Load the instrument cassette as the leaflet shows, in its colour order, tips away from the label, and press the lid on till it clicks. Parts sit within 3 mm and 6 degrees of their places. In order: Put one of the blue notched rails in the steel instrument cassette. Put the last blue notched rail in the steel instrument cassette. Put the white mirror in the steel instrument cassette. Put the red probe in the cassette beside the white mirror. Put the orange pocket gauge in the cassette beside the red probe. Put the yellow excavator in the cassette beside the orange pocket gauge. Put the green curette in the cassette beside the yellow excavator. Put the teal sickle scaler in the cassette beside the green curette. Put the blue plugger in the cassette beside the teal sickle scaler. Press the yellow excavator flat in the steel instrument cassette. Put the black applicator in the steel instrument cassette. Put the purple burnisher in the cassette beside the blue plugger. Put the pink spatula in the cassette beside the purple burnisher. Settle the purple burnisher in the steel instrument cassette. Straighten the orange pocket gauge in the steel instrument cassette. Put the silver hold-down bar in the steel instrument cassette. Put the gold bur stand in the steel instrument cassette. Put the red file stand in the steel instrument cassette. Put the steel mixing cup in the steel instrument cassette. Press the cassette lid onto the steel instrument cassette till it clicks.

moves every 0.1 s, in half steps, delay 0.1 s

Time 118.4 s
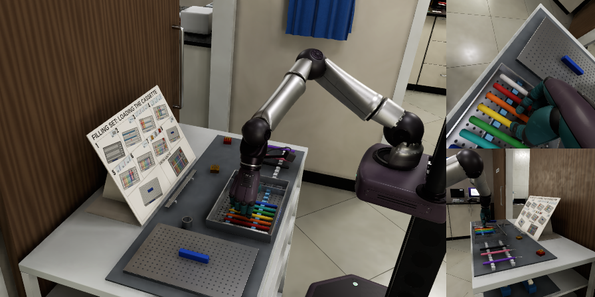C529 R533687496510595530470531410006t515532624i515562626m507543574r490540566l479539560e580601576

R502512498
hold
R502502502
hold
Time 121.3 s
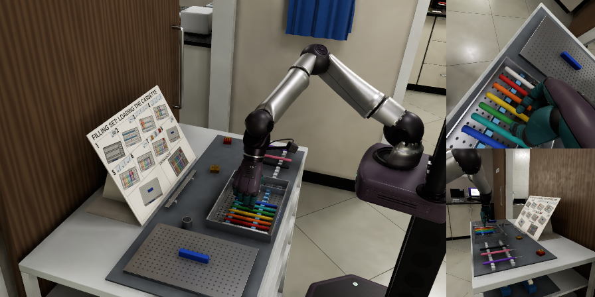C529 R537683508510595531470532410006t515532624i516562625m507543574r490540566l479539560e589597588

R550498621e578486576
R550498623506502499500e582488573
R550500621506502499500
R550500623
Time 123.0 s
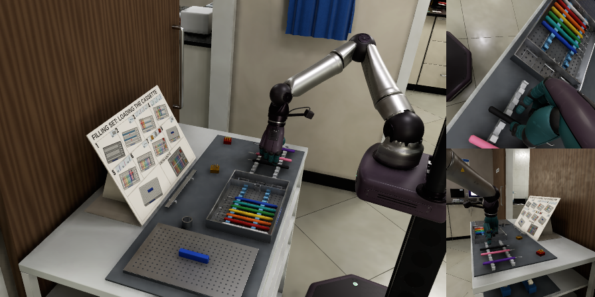C529 R561686571513591538470540414006t515532624i516562625m507543574r490540566l479539560e631595616

R486512511
R480518516
R482520515502500502500
R490522514
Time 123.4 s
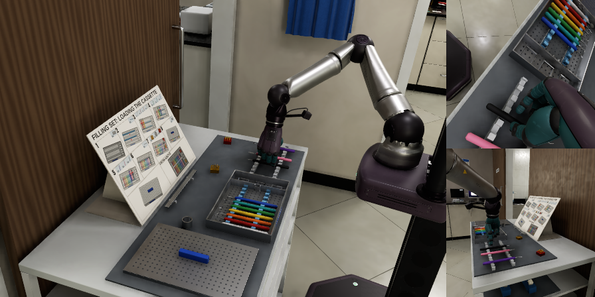C529 R558688573513591538470540414006t515532624i516562625m507543574r490540566l479539560e629597616

R498520511
R501514506
hold
R502502500500500500500
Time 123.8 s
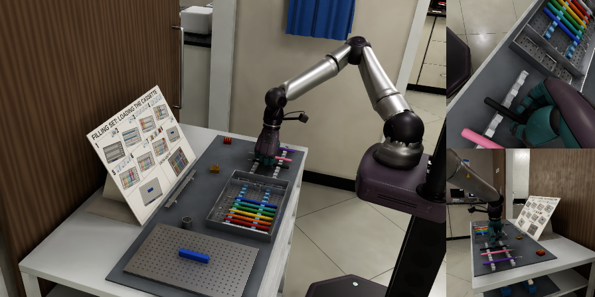C529 R558692575513591539470541414006t515532624i516562625m507543574r490540566l479539560e628598617

hold
R502498500
hold
hold
R502498502
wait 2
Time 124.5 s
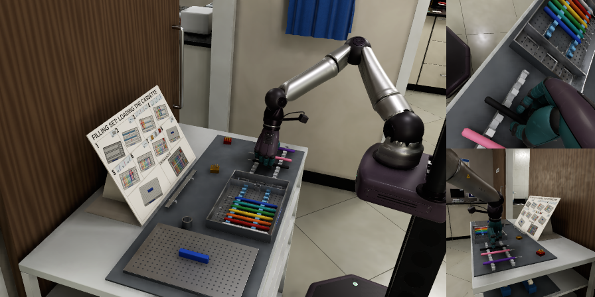C529 R558692575513591539470541414006t515532624i516562625m507543574r490540566l479539560e628598617

hold
Rt500504500i500497500
hold
Rt500504500i500497500
Rt500504500i500496500
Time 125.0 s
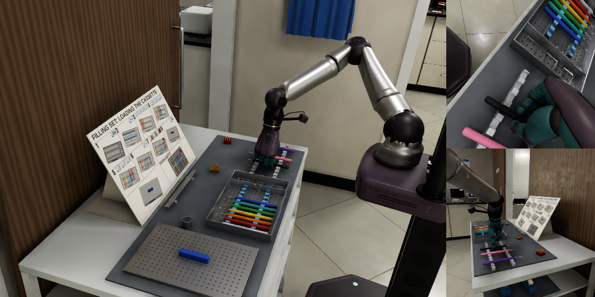C529 R558692575513591539470541414001t515535624i516560625m507543574r490540566l479539560e628598617

Rt500504500
Rt500502499i500499499
Rt501506498i501495498m500500499r500500499l500500499
Rt501510496i501491496m500500497r500500497l501500497
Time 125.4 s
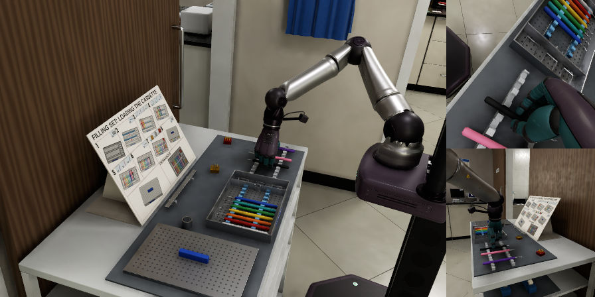C529 R558692575513591539470541414000t515536624i516559625m507543574r490540566l479539559e628598617

R502496500i502490497
R502478498t501510497m500500497r500500497e508498501
R501458494m500500497r500500497l501500498
R493448469m500500497l500500498
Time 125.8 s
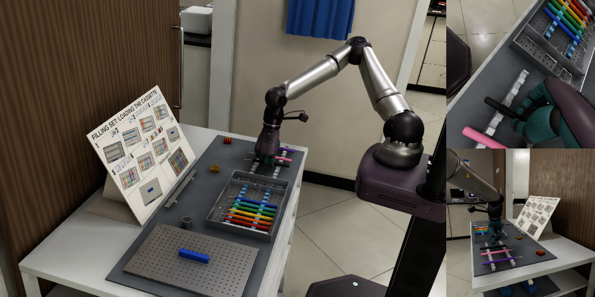C529 R558689575513591539470541414000t515537624i516558625m507543570r490540562l479539556e629598617

R483450436502500500500m500500497r500500497l500500498
R473466401504498499500m500500497r500500497l500500498e432472461
R467482382506498499500e412476450
R465494372508498499500m500500497r500501498l500501498e399484443
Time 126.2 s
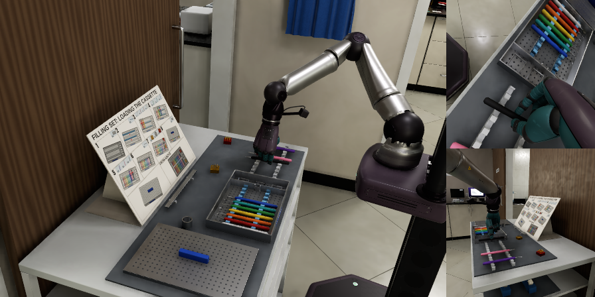C529 R554682561513590541470543415000t515537624i517558625m507543566r490540559l479539554e621593611

R465498370
R465498370506500499500
R467502378506500499500m500501498r499501499l500501499
R473512401e420506437
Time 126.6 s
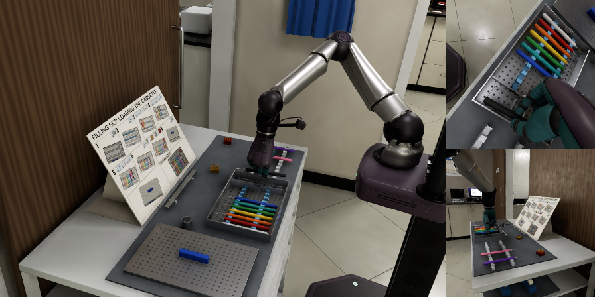C529 R547682540514588545471547416000t515537624i517558625m507544564r490541558l479541552e603591598

R482522432e442516457
R492520465m500501499r500501499l500501499
R500512486
hold
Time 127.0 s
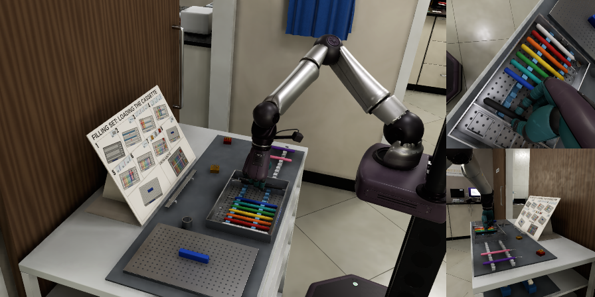C529 R545686531514588546471548417000t515537624i517558625m507545562r490542556l478542551e596593593

hold
hold
R503512504500504502500
R503526506501508504500
R503530506
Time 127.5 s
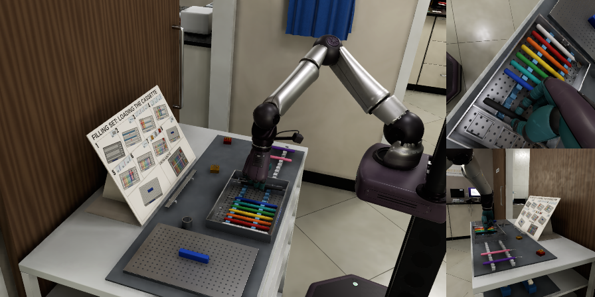C529 R545687531514588545470548417000t515537624i517558625m507545562r490542556l478542551e596593593

R503524506
R503512504
hold
hold
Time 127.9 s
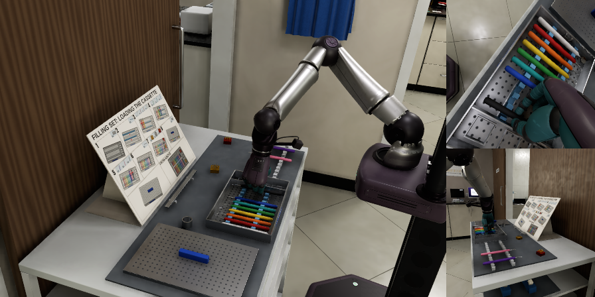C529 R545690531514588545468547418000t515537624i517558625m507545562r490542556l478542551e595593592

Rt502507498i501493498r500501500
R502502502t500502499i500498499
R502500500t500499500i500501500r500499500
R502498500t500497500i500503500r500499500
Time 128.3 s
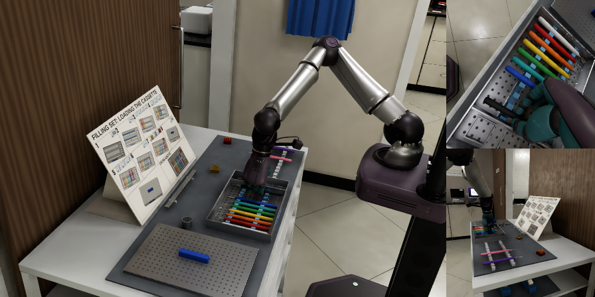C529 R545690531514588545468547418000t515537624i516558625m507545562r490543556l478542551e595593592

R502482498t500496500i500504500
R501468494
R493462469496500503500i500501500e494496491
R482470442492498503500t500497500i499500500m500499503r500499502l500499502
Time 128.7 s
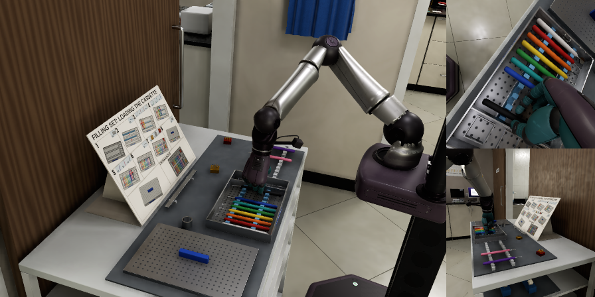C529 R545687530514588545467547418006t515533624i516562625m507545562r490542556l478542551e595592592

R473482415488496502500i499500500m500498507r500499504l500499503
R469490404486496502500i499501500m499499508l501498506
R468494398484496503500r500499506l500499504
R468496400484496503500m499501504l500500503e450532458
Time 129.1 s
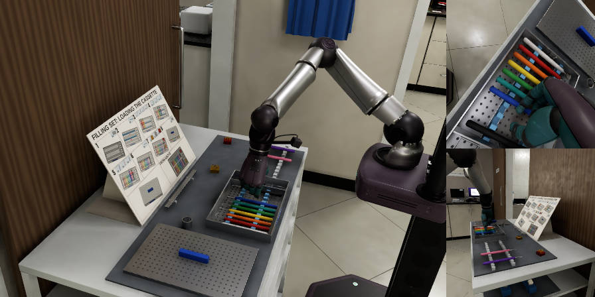C529 R540685516512591540468541415007t515531624i515563625m506544569r490541560l478540555e588595585

R469496402484496503500m500500502r500500504l500500502e452536458
R472498411484496503500m500500502r500500502e457536461
R480510434m500500502r500500502
R489520461m500500502l501500501
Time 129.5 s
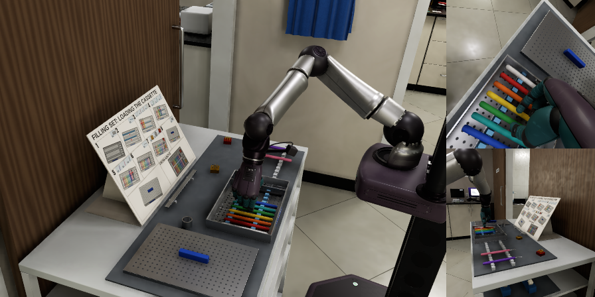C529 R534684499510594532470533411008t515531624i515563625m506544572r490540565l478540558e581600578

R497524482496500503500
R499518494
R502512500l500499501
R505506503
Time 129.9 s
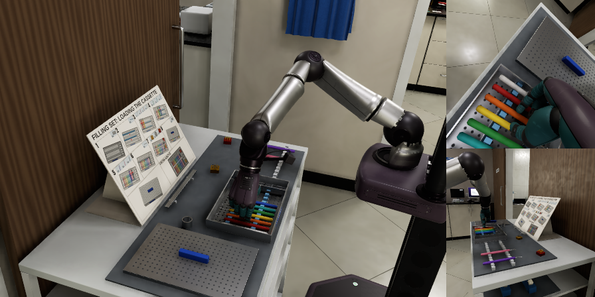C529 R533688496509595530470531410008t515531624i515563625m506544574r490540566l479540559e579602577

R505502503500500500500
hold
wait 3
R502498502t500499501
hold
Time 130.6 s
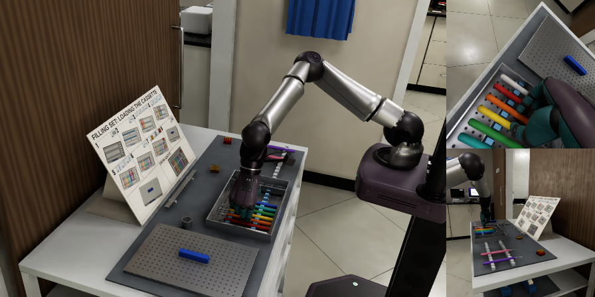C529 R533689496510595530470531410009t515530624i515564625m506544574r490540566l479539560e579602577

R503496504
hold
Ri499499501
R502496502
R502496502
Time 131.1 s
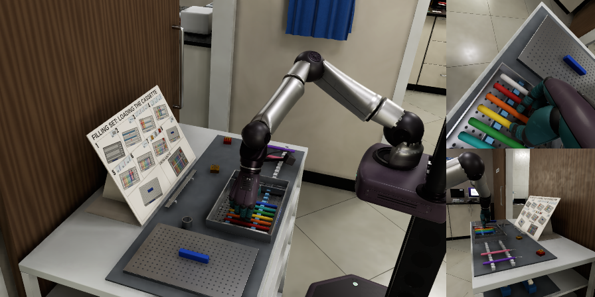C529 R533688496510595530470531410009t515530625i515564626m506544574r490540566l479539560e579602577

hold
Ri500498499
hold
hold
Ri500499499
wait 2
R502496498
R505488495
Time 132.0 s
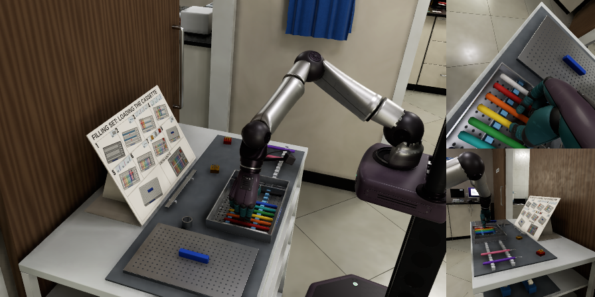C529 R533688496510595530470531410008t515530625i515562625m506544574r490540566l479539560e579602577

R509478492
R517474491i499501501
R522476488i500501501
R522482488i500501500
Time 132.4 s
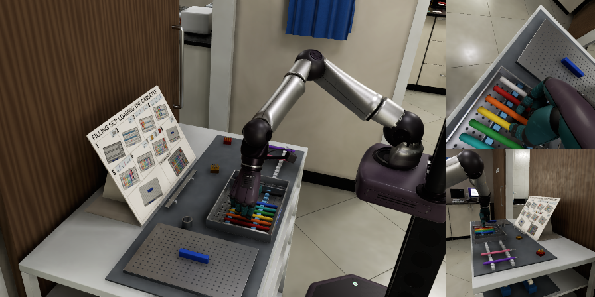C529 R534685495509595530470531410008t515530625i515563626m506544574r490540566l479539560e580599577

hold
hold
hold
hold
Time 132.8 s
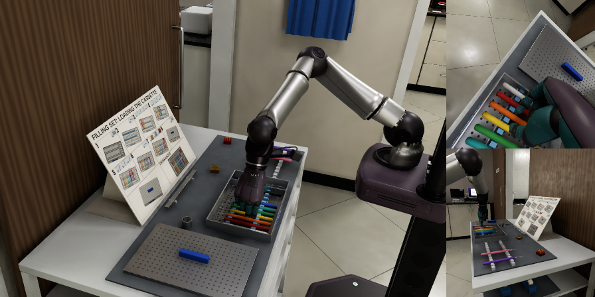C529 R537684494510595530470531410008t515530625i515563625m506544574r490540566l479539560e581598576

R510498523498500500500t500504499i500499500e510504523
R518498546496500501500t501509498i501494499m500500498r500500498l500500499e524502547
R529496582494500503500t500503499i500499500m500499500r499500500l501500500e546500577
R535496606492500503500t500505499i500496499m500500499r500500499l500500499
R542496623490500504500t500499500i500501500m500500501r500500501l500500501
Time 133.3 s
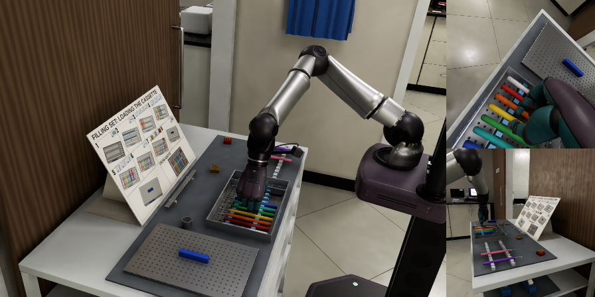C529 R539683502509596528470529409001t515535623i516560625m506543573r490540565l479539559e587598587

R545498630490500504500t500503499i500496499m500500499r500501499l500500499
R545496632489502504500t501507498i501493498m500500497r500500497l501500497e606516609
R546496634490502502500r500500497l501501497e614526606
R546498634490502502500t499495502i499505502m500500502r500500502l500500502e618534597
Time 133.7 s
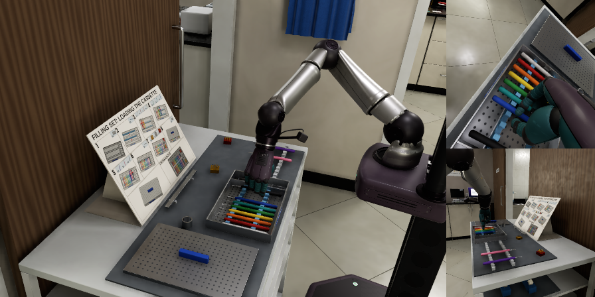C529 R546683524506597522469523408000t516540622i517554623m506544571r490540564l479539557e605599606

R548498634490500502500t499492502m500500502r500500502l500500502e623538586
R548498634490500504500m500500502r500500502e627540575
R546498634490500504500m500500501r500500501l500500501e627544565
R546498634490500502500e625548553
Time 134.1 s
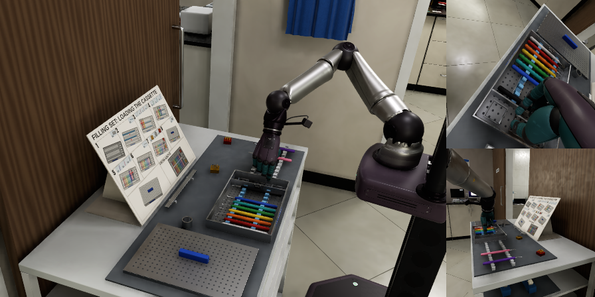C529 R553683547504599516468516407003t515534624i515560626m506543573r490540565l479539559e627606620

R545498632490500502500m500500501e621550542
R545498632490500502500e617550532
R545498632490502504500e609546522
R545498632490502504500e600544513
